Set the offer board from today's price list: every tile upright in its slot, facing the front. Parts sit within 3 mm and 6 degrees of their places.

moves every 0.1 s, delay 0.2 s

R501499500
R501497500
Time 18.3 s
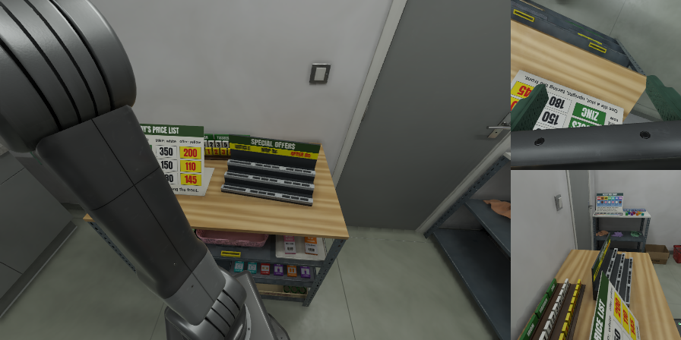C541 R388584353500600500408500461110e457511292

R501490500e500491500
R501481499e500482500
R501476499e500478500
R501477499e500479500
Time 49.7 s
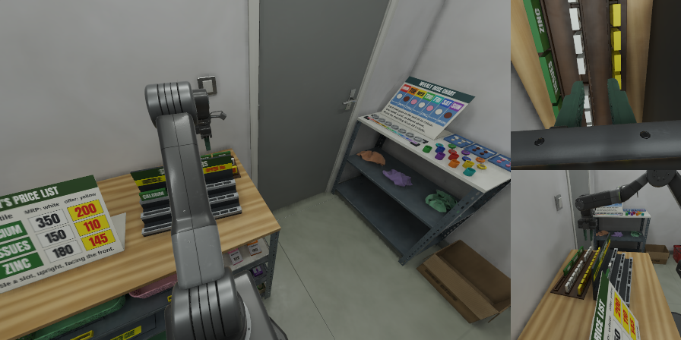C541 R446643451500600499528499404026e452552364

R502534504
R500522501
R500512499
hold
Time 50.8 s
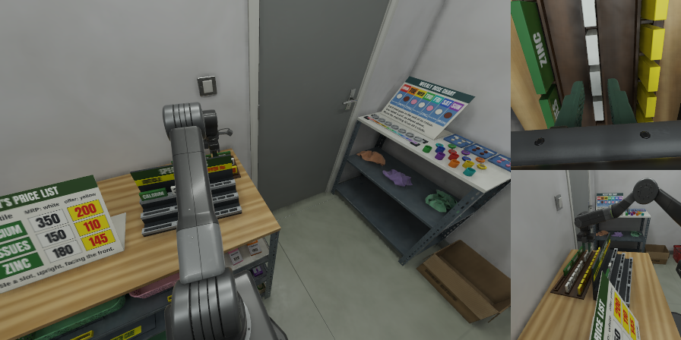C541 R449666458500600500528500404026e452567374

hold
R500504498
R500509498
R500510499
R500507499500500500474
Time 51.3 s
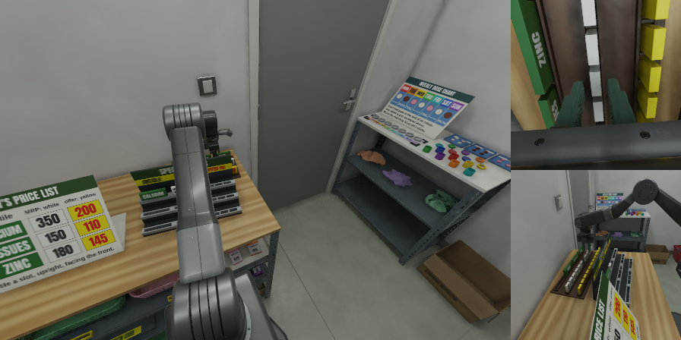C541 R449668458500600500528500404026e452568375

R500503499
hold
hold
hold
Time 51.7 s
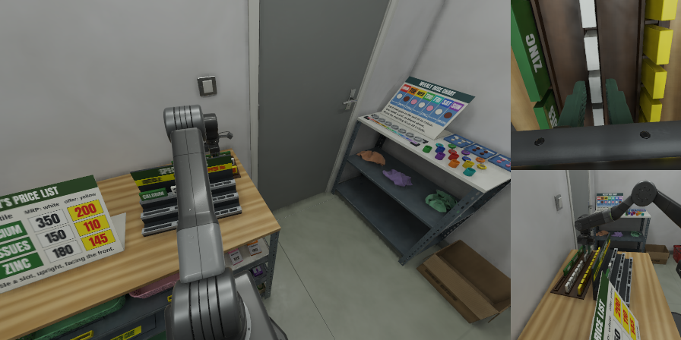C541 R449670458500600500528500404012e452569375

hold
R500498499
R500491499
R500481499
R499464498
R499450497
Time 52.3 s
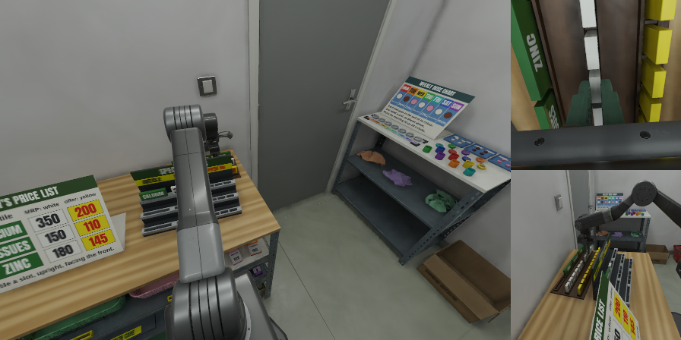C541 R449669458500600500528500404011e452568375

R497442492
R494441484
R491443475
R488447467
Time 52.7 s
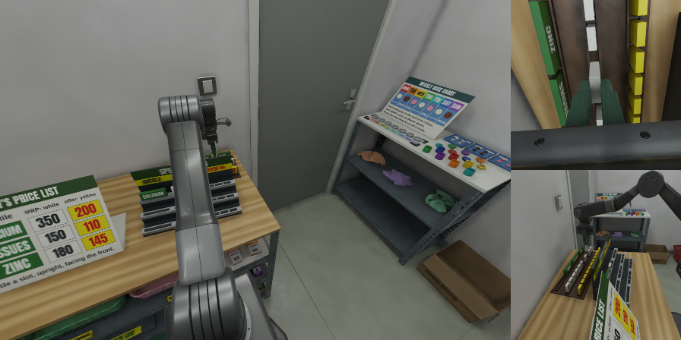C541 R449649456500600500528500404011e453558369

R484454459
R482461452
R480470448
R479478445500501500500
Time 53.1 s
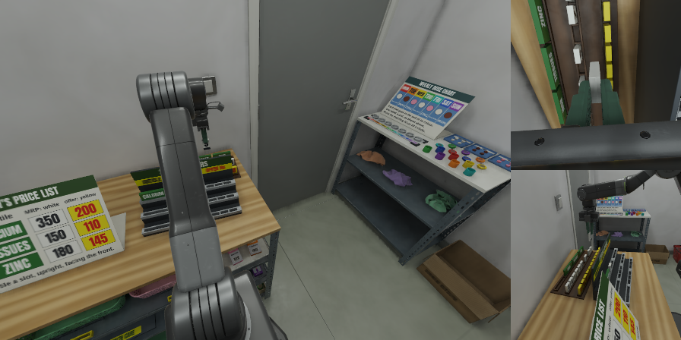C541 R443626443500600500528500404011e452540354

R478487443
R479496443
R482514451499500500500
R485532461
